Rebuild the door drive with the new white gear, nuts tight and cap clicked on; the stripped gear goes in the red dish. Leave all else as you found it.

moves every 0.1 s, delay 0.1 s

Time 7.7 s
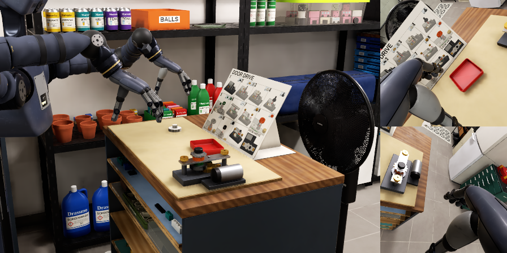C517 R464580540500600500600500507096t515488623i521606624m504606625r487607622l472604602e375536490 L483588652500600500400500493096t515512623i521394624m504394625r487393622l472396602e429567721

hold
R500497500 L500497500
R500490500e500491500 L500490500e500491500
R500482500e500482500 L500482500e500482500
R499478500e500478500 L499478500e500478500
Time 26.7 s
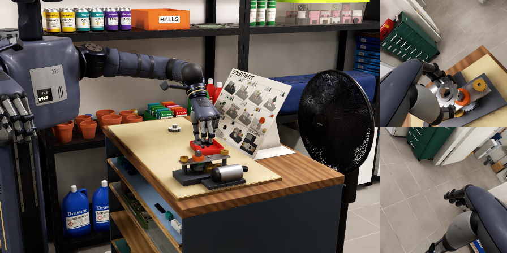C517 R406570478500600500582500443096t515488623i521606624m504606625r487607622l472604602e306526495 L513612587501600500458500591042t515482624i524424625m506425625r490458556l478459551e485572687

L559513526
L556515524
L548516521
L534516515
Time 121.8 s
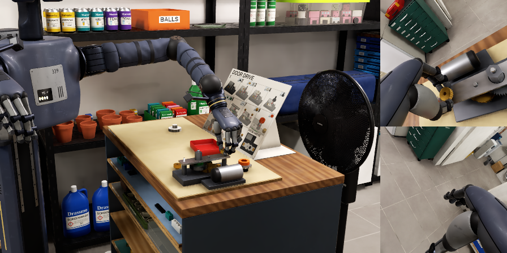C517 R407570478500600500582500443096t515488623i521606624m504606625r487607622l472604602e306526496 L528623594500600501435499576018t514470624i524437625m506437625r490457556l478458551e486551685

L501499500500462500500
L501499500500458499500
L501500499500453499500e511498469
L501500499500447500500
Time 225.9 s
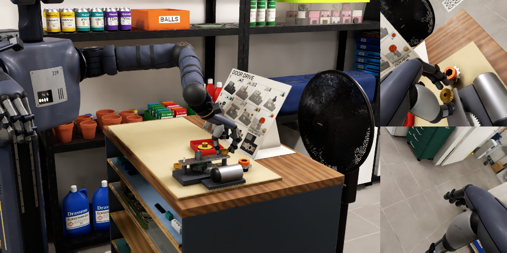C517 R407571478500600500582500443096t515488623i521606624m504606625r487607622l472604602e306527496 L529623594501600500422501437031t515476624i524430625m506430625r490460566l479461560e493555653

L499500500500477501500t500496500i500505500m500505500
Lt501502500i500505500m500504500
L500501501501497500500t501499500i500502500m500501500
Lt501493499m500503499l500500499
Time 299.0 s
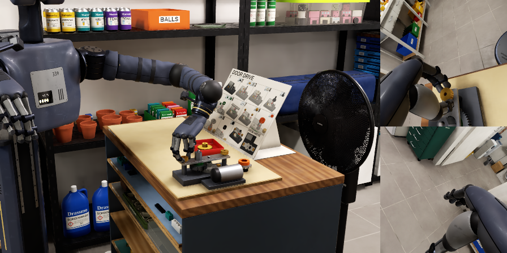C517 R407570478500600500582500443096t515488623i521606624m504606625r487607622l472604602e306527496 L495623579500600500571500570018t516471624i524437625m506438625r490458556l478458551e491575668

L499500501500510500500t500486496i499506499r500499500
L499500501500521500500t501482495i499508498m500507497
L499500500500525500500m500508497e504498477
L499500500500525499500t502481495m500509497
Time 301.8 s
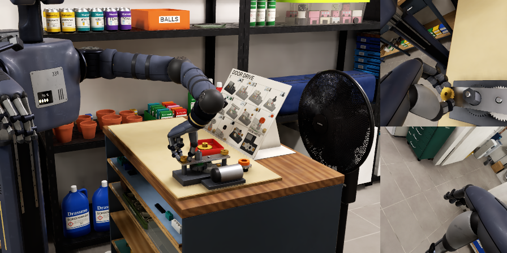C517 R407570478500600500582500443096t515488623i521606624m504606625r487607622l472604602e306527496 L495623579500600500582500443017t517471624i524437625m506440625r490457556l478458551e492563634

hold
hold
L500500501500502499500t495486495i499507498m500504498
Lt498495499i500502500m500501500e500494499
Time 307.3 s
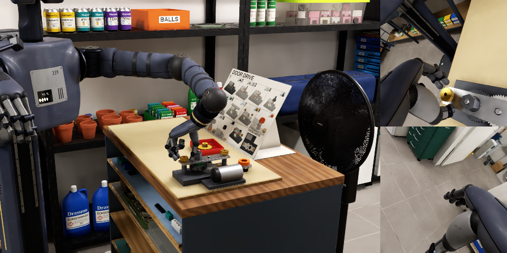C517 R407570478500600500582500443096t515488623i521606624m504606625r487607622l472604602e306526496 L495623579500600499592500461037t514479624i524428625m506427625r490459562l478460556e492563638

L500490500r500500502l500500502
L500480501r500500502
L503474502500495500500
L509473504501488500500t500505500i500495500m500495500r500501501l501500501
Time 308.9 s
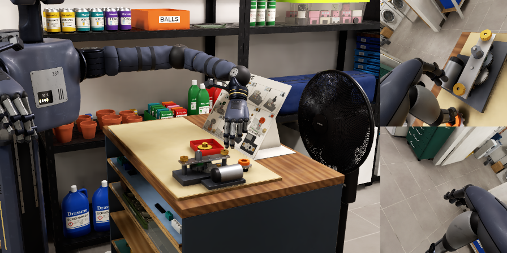C517 R407570478500600500582500443096t515488623i521606624m504606625r487607622l472604602e306527496 L537617597499600500499500600050t515486624i524421625m506421625r490460566l479461560e488558681

L522519509499468499500
L514518506499480499500
L506512503500491499500
hold
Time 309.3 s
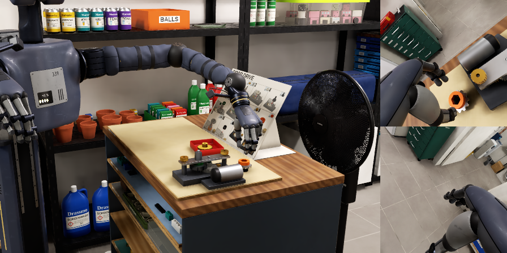C517 R407570478500600500582500443096t515488623i521606624m504606625r487607622l472604602e306527496 L545624601500600499458501591050t515486624i524421625m506421625r490460566l479461560e487558683

hold
hold
L500510500501500500500
L500520500
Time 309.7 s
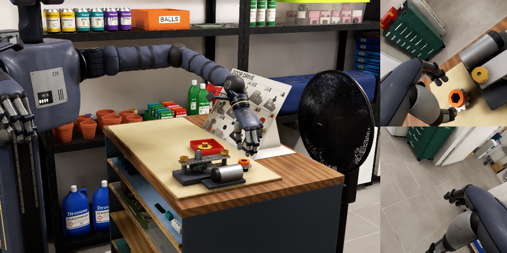C517 R406570478500600500582500443096t515488623i521606624m504606625r487607622l472604602e306527496 L545625601500600499458501591050t515486624i524421625m506421625r490460566l479461560e487559683

L499523500e502505494
L499520500
L500512500500500500500
hold
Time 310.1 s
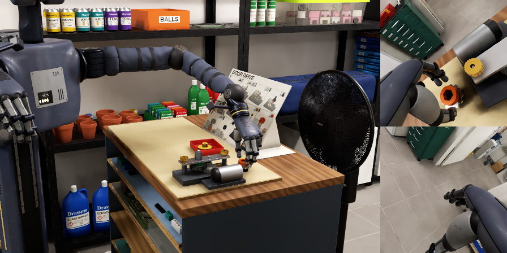C517 R407570478500600500582500443096t515488623i521606624m504606625r487607622l472604602e306527496 L545634601500600500458500591050t515486624i524421625m506421625r490460566l479461560e488561681

L500500500
Lt500495500i500504500m500504500
Lt500487500i500512500m500512500
Li500512500m500512500
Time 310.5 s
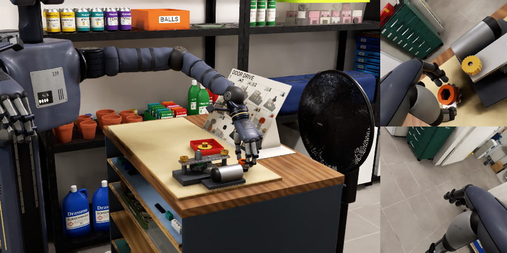C517 R407570478500600500582500443096t515488623i521606624m504606625r487607622l472604602e306527496 L545635601500600500458500591039t515480624i524426625m506426625r490460566l479461560e488561681

Lt500490500i500510500m500511500
Lt501498499i499499499m500500499l500500499
Lt501492498i499501499m500501498r500499498l501499498
Lt502486496i499503498m500503497r500500497l501500497
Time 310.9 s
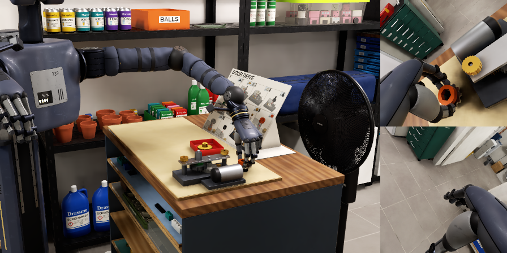C517 R407570478500600500582500443096t515488623i521606624m504606625r487607622l472604602e306527496 L545634601500600500458500591033t515478624i524429625m506429625r490460565l479461559e488561681

Li499506499m500505498r500500497l501500497
Lt501487497i499508498m500508498r500500497
Lt501488498i499508499r500500497l501500497
Lr500500497
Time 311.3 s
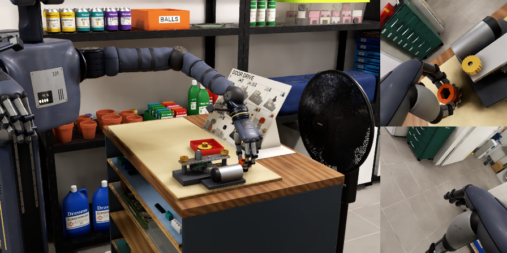C517 R407570478500600500582500443096t515488623i521606624m504606625r487607622l472604602e306527496 L545635601500600500458500591032t515476624i524430625m506430625r490460561l479461556e488561681

Lr500500497l500500498
Lm500506498r500499497l500500498
L500498500
L500490500
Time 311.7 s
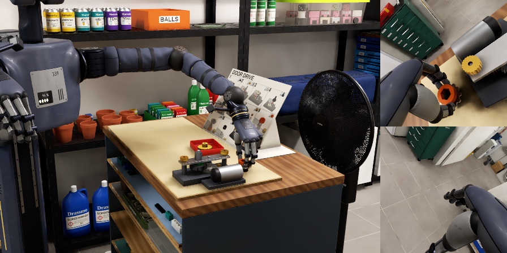C517 R407570478500600500582500443096t515488623i521606624m504606625r487607622l472604602e306527496 L545634601500600500458500591032t515477624i524430625m507430625r491459558l479461553e488561681

L499480500r499499499l500499499
L497471499
L493467496
L477469490t501486497r500499499l500499499
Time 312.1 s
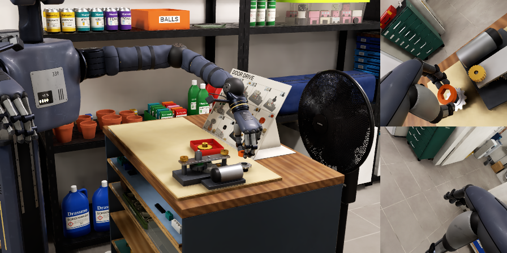C517 R407570478500600500582500443096t515488623i521606624m504606625r487607622l472604602e306527496 L544623600500600500458500591032t515477624i524430625m507430625r490459557l479460552e487557683

L458473482e494482510
L445479476500499500500e495482507
L441485474e497486503
L443489475
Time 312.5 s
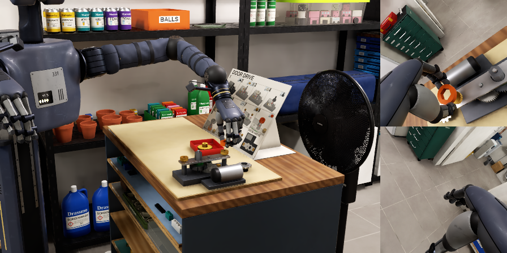C517 R406570478500600500582500443096t515488623i521606624m504606625r487607622l472604602e306526496 L522614591501600500457500590032t515477624i524430625m507430625r490458556l478459551e485550687

L451492478
L467501485
L482509492
L492509497
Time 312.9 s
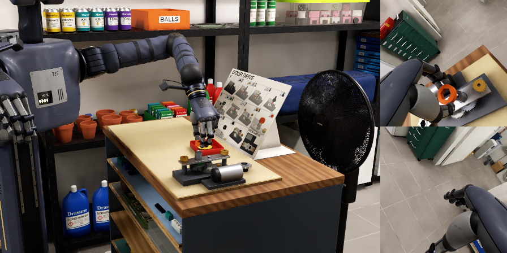C517 R406570478500600500582500443096t515488623i521606624m504606625r487607622l472604602e306527496 L507614584501600500457500590032t515477624i524430625m507430625r490458556l478459551e486549684

hold
hold
hold
L500501500500499500500
L500503500500498500500
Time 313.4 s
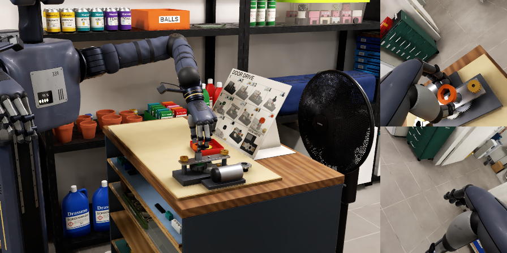C517 R407570478500600500582500443096t515488623i521606624m504606625r487607622l472604602e306527496 L506615584500600500457500590032t515477624i524430625m507430625r490458556l478459551e486549684

L500505500500498500500
L500506500
L500506500
L500505500
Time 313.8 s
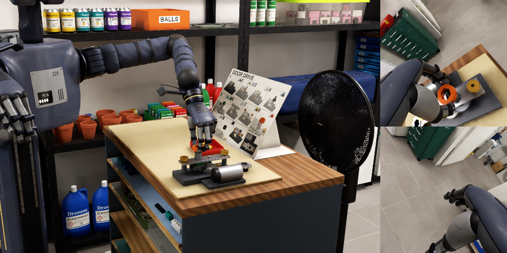C517 R407570478500600500582500443096t515488623i521606624m504606625r487607622l472604602e306527496 L506617584500600500455500589032t515477624i524430625m507430625r490458556l478459551e486550684

L500505501
L500505501
L500506500
L500506500
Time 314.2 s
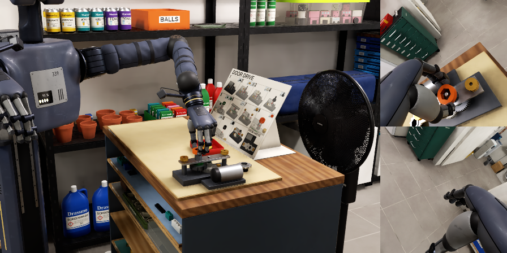C517 R407570478500600500582500443096t515488623i521606624m504606625r487607622l472604602e306527496 L506619584500600500455500589032t515477624i524430625m507430625r490458556l478459551e487551683

L500505500
L500505500e501499497
L500505500e501499497
L500505500e500499500
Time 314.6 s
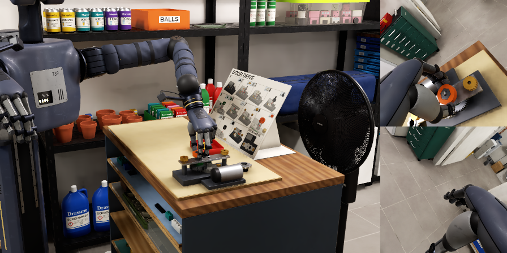C517 R407570478500600500582500443096t515488623i521606624m504606625r487607622l472604602e306526496 L507622584500600500455500589032t515477624i524430625m507430625r490458556l478459551e487551683

L499506500t500486497m499505499r500499499l500499500
L499505500
L500504500
hold
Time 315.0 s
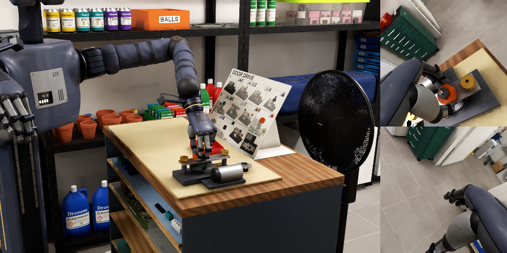C517 R407570478500600500582500443096t515488623i521606624m504606625r487607622l472604602e306527496 L506624584500600500455500589031t514476624i524430625m506430625r490457556l478458551e487552682

L500501500
hold
hold
Lt501493499i500503499m500503499
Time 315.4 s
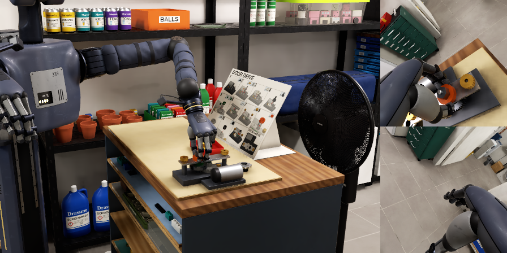C517 R407570478500600500582500443096t515488623i521606624m504606625r487607622l472604602e306527496 L506624584500600500455500589033t514478624i524429625m506429626r490457556l478458551e487552682

Lt501500500i500501500m500501500
Lt500501500i500498500m500498500
Lt500502500i500497500m500497500
Lt500503500i500496500m500496500
Lt500507500i500493500m500493500r500501502l500501501
Lr500503503l500500503
Lt501504500r500502506l500501503
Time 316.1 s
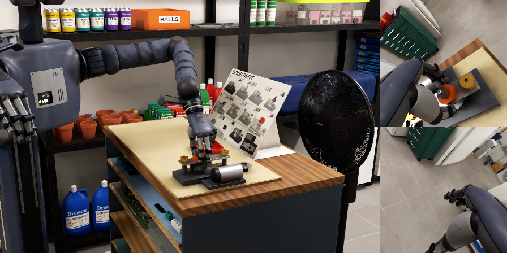C517 R407570478500600500582500443096t515488623i521606624m504606625r487607622l472604602e306527496 L506624584500600500455500589045t514483624i524423625m506423626r490458557l478459552e487552682

Lt501502500r500501504l501502506
Lm501500500
L500495500r500500502l500500503
L500487500r500500502l500500502
